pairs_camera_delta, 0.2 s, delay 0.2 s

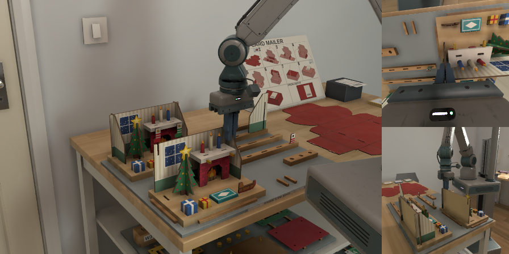R 103 21 1091, -1 93 36, -83 20 -53, 3. Camera 549, 1 -93 -36

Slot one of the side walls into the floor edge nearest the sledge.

position x=+0 y=+2 z=+0 rotation rx=-0.1 ry=+0.0 rz=-0.1 grip=+15
